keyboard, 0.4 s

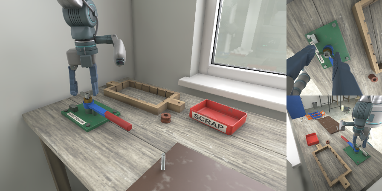R -183 240 570, 0 100 1, 99 0 14, 54. Camera 333, -1 42 91, 100 3 0

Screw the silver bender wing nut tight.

> d5 f1 s16 q4
